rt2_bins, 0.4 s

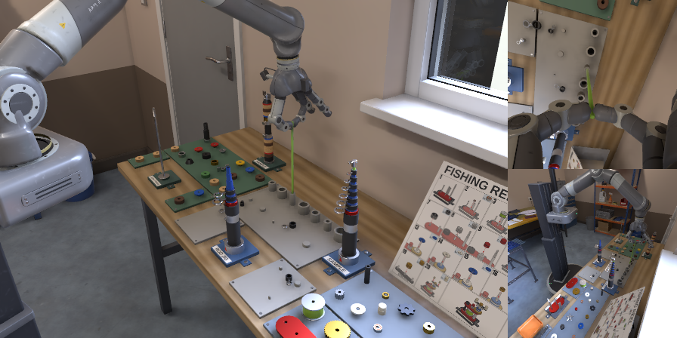R 739 -154 257, 7 -1 -100, 98 -16 7, 1, tips 0 -14 157, 30 115 165, 0 10 158, -30 119 162. Base. Camera -266 -850 763, 68 57 -46, 63 -78 -4

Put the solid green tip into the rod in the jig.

0 126 128 161 128 128 128 255 128 129 128 128 123 131 128 127 128 128 122 132 128 128 128
